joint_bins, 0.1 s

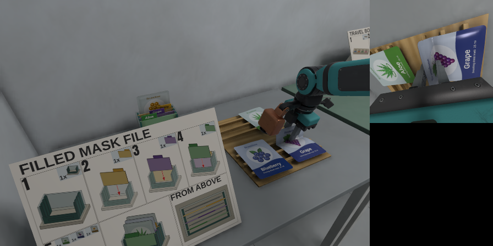R joints -3 -10 125 2 55 -102, 552 36 39, 17 4 -99, -96 -24 -17, 24. Camera -15 463 527, 82 -8 -56, -13 -99 -5

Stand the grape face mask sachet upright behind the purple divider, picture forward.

128 128 127 128 131 128 32
